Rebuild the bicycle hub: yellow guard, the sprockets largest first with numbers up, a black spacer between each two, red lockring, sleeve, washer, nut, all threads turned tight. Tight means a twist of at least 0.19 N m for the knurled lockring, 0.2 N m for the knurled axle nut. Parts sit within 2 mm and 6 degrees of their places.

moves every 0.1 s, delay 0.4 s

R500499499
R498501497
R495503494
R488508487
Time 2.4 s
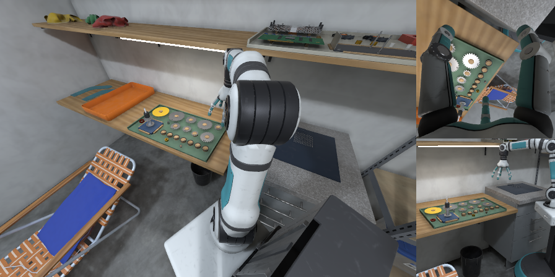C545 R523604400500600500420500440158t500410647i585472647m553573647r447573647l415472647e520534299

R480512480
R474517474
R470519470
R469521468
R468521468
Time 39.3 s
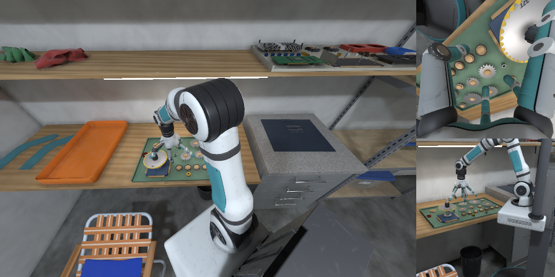C545 R452656376500600500495500600084t500443647i613463629m527538647r473537647l388464629e501538308

R539508499t500511500
R539508500t500503500r501499500
R539508500t500507497i499500501m495493497r505493497l502500502
R539508500t500502500i500500499m500499500r500499500l499500500
R539508499t500504500m501501500
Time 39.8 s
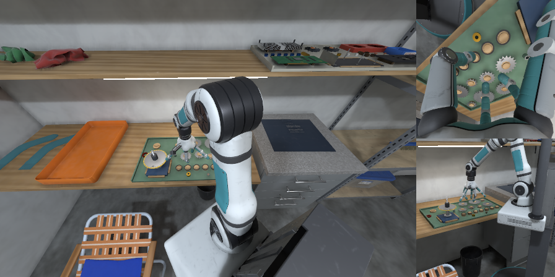C545 R472660377500600500495500600058t500459647i613463629m520528647r480528647l388464629e508536305

R539508500i501500499r498503501
R539508500t500506498i501500499m497496498r503496498l501500500
R539508499t500501500i502499498m500501500r500501500l499499499
R539508499t500500501i504499496l498499498
R538508500i504499496
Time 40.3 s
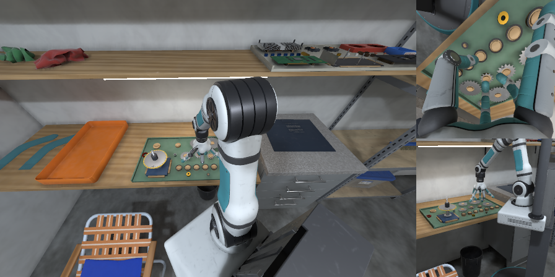C545 R495666377499600500495500600050t500466646i610464632m519526646r481526646l388464630e514535304

R538508500
R538508499
R538508499i502499497
R536508500
R532510500
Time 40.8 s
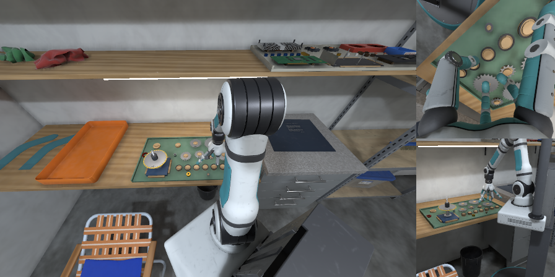C545 R515670377499600500495500600049t500467647i610465632m519527646r481526646l387463629e518535306

R526511499i502499498
R519511500i502499498
R513511500
R507509500i504499496
R502506499
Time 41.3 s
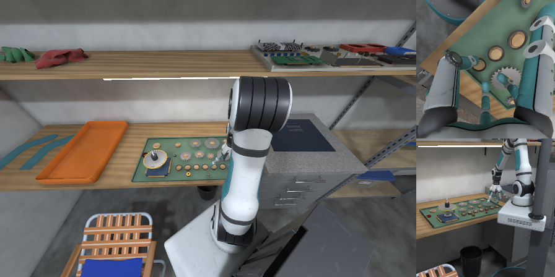C545 R532675377499600500495500600049t500467647i609465633m519527646r481526646l387463629e522536309

R500503499
hold
hold
hold
hold
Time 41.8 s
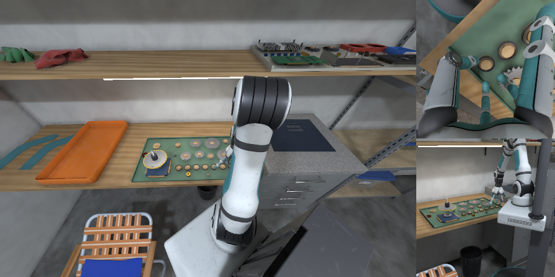C545 R537680377500600500495500600049t500467647i608465633m519527646r481526646l387463629e525538314

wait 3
R500504500
R499508500
R499513500
R500516499
R501514499
R500509499
hold
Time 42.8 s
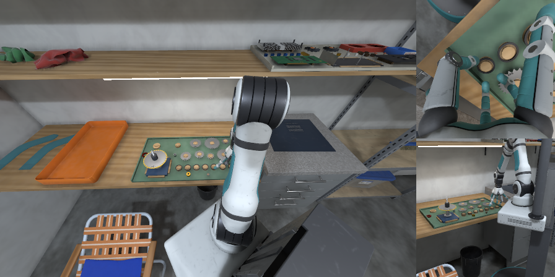C545 R536682377500600500495500600049t500467647i608465633m519527646r481526646l387463629e525539316

hold
hold
Rt500504500m499498501r501498501
Rt500506500m497495501r503495501
Rm495492500r505492500
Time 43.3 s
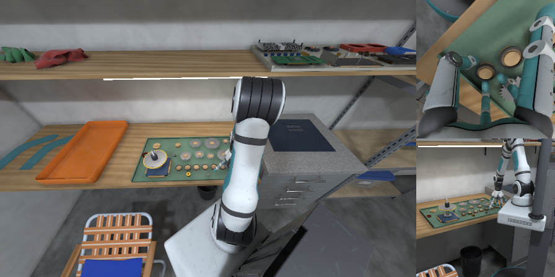C545 R536688377500600500495500600049t500467647i608465633m519527646r481526646l387463629e526541321

Rt500506500m496495500r503495500
Rt500502499m499499499r501499499
Rt500506497i503499497m498498498r502498498l502501502
R501499500i500500499m497496498r503497498l505502504
R501498500i498500501m497495498r503495498l506502505
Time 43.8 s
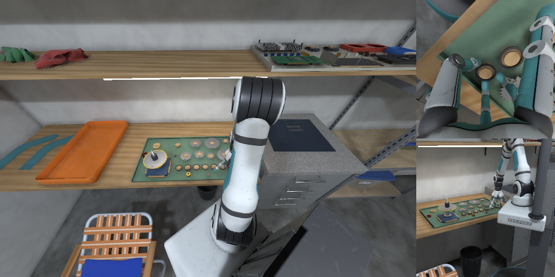C545 R536688377500600500495500600039t500472648i608465633m516522648r483522648l387463629e526541320

R500496500i498500501l506502505
R500493499i499500500l506502505
R500491499r503496498l506502505
R500488499l506502504
R500486500
R500488500
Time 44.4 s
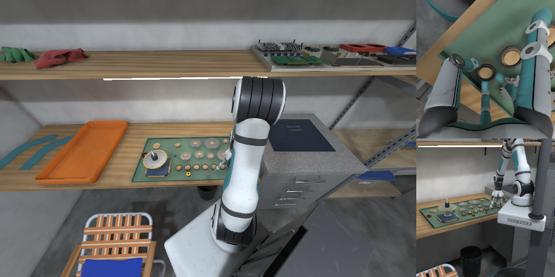C545 R536687377500600500495500600039t500473646i603466638m516522647r484522647l393465634e526540319

R500492500i504499497l503501501
R500496499
hold
hold
hold
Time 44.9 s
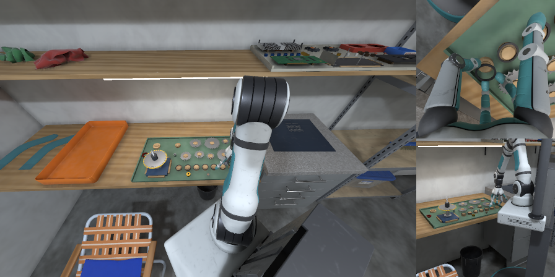C545 R536681377500600500495500600039t500473646i600467640m516522647r484522647l400468639e525539315

R498494500
R493487500
R480481500
R467479499
R456480499
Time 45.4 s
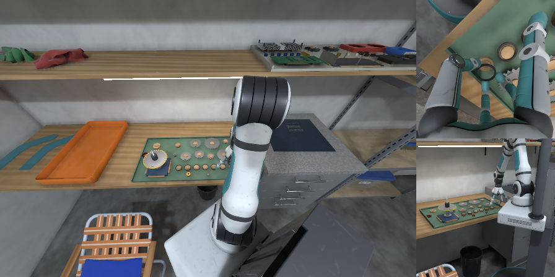C545 R536680377500600500495500600039t500473646i601467639m516522647r484522647l403469640e525538314

R450483500
R448484500
R447484500
R447484500
R448484500
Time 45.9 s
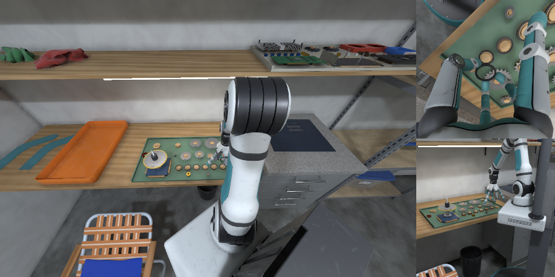C545 R520671377501600500495500600039t500473646i601467639m516522647r484522647l403469640e520535306

R448484500
R448484500
R448484500
R448484500
R448484500
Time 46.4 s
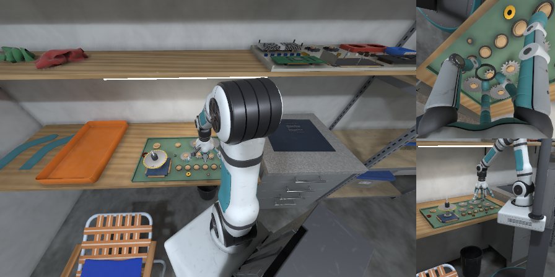C545 R489661377501600500495500600039t500473646i601467639m516522647r484522647l403469640e513534302

R448484500
R448484500
R448484500
R448485500
R449486500
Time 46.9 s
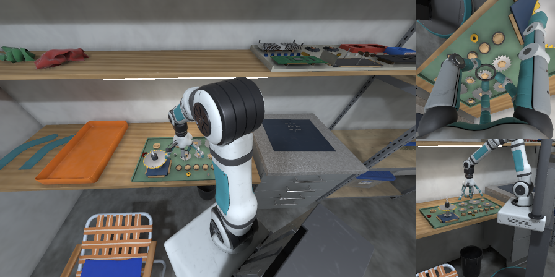C545 R464654377501600500495500600039t500473646i601467639m516522647r484522647l403469640e508535303

R452488499
R457492499
R466501500
R475512500
R485522500
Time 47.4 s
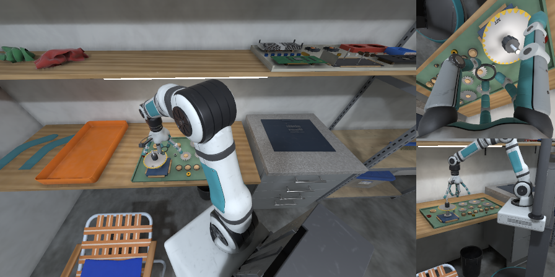C545 R433646376501600500495500600039t500473646i601467639m516522647r484522647l403469640e495540309

R493527500
R499522500
R501514499
R502505499
hold
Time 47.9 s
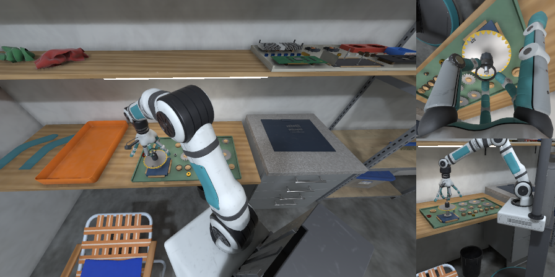C545 R421652376501600500495500600039t500473646i601467639m516522647r484522647l403469640e488544313

hold
hold
R501499500
hold
R502499501
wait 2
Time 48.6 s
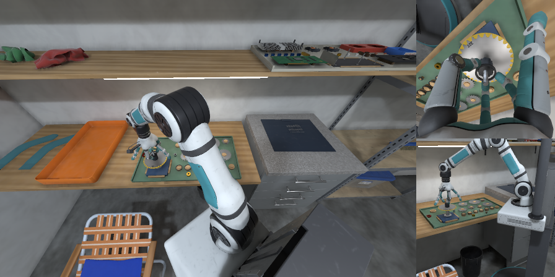C545 R420657376500600500495500600039t500473646i601467639m516522647r484522647l403469640e486546315

hold
R502500499
R502501499
R501501499
R501502500
R502502500
R502502500
R501504500
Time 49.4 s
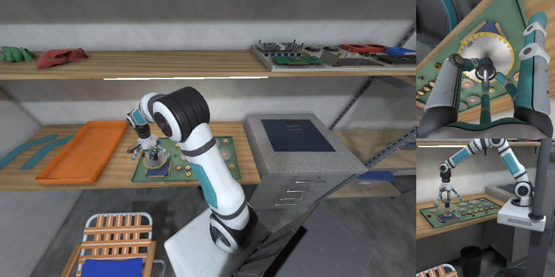C545 R421658376500600500495500600039t500473646i601467639m516522647r484522647l403469640e486546315

R501507500
R501510500
R502512499
R502510499
R501506500t500504499i502499498m498496498r502498499
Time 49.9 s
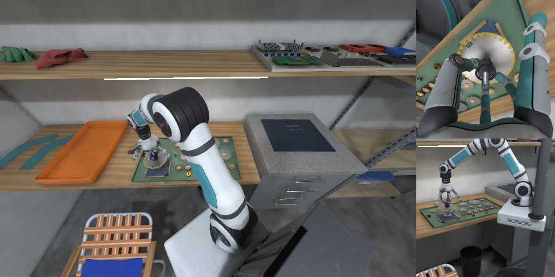C545 R420660376500600500495500600039t500473646i601467639m516522647r484522647l403469640e485547316

R501503500t500501500i501500499m499499500r501499500
Rt500499500i501500500m500501500r500501500
Rr499501500
Rm501502500
Rt500499500r499501500
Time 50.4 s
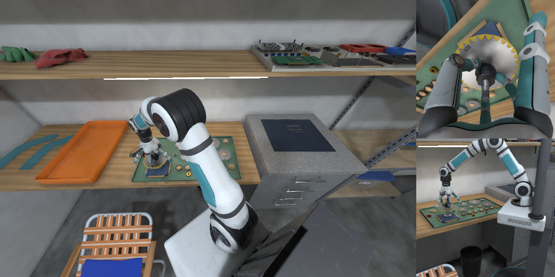C545 R421665376500600500495500600039t500473647i601467639m516522647r484522647l403469640e483548317

Rt500497500m503504500r498503500
Rt500493500i504499497m505507500r496506500l495498497
Rt500492500i507497494m505507500r495507500l490497493
Rt500493500i509497493m505506500r496506500l488496492
Rt500495500i507497494r497505500l490497493
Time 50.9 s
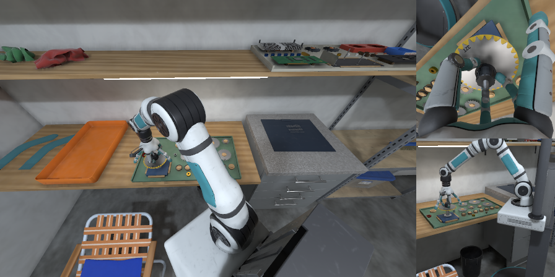C545 R420665376500600500495500600042t500471647i601467639m517523646r483523646l403469640e483548317

Rt500499500i506498495m501501500r499502500l492497494
Rt500502500i502499498m499499500r501499500l497499497
Rt500505499i498501501m497497499r503496499l503501502
Ri496502504l505502505
Ri496502504l504501503
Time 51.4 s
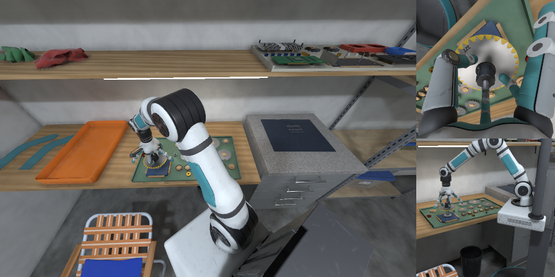C545 R420665376500600500495500600058t500463646i611464631m522530646r478530646l389464631e483548317

Rt500502500i498501502m499498500l501500501
R502496500500498500500t500498501m501502501r499502501l499499499
R501489500500495500500t500484503i502499498m509513503r490513503l496499497
R504478501500491500500t500469502i504498496m518525502r482525502l493498494
R508468504500486500500t500467500i507498494m519526500r480527500l493498494
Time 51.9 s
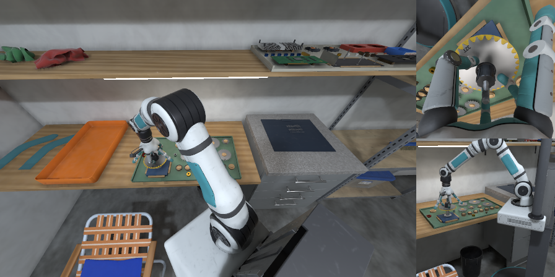C545 R421665376500600500495500600050t500467645i607466635m519527645r481526645l395466636e483548317

R519469510500484500500i507498493l494498494
R531481517500483500500
R541496523500483500500i504499496
R546506526500483500500i502499498r499501500l496499496
R547512527500483500500m501501500l496499496
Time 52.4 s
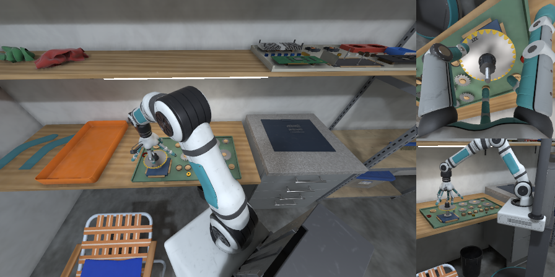C545 R424654379500600500476500597114t500434647i610465632m538552647r462552647l389464631e488544314

R548514527500483500500
R548514527500483500500i504499496
R548514527500484499500
R548514526501484499500
R548513526501483500500
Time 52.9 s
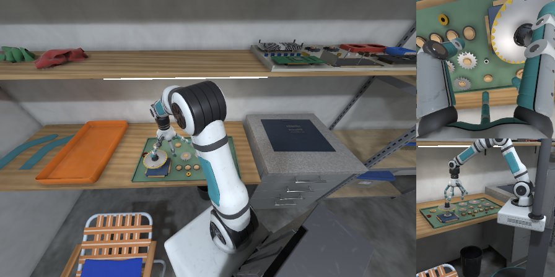C545 R445656391500600500449500586122t500431647i610464632m540556646r459556647l390464632e495543317

R548513526500483500500
R547514527500483500500
R547514527501483499500
R547513527501483499500
R547514526501483500500
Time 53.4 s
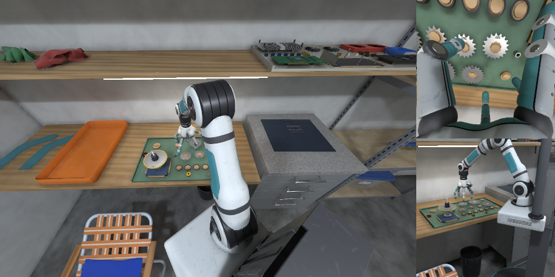C545 R472665407499600499423500564122t500431647i610464632m540556647r459556647l390464632e503546327

R546515525501483500500
R540515522501484499500
R531516518500484499500
R521516511500485500500
R511513505501488500500
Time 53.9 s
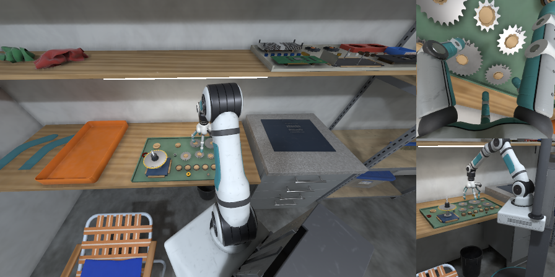C545 R495672420499600500408500539122t500431647i610465632m540556647r459556647l390464632e509551336

R504507501501493500500
R501503499
R500500499
hold
hold
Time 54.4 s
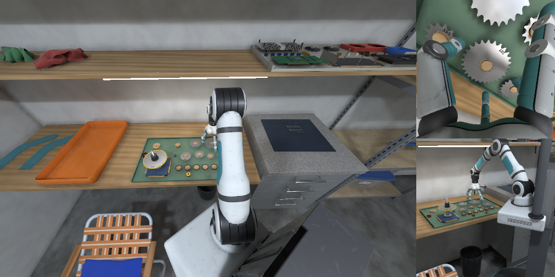C545 R507681427500600500401500513122t500431647i610465632m540556647r459556647l390464632e514558345

hold
hold
hold
R500499498
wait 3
R499503500
R498507500
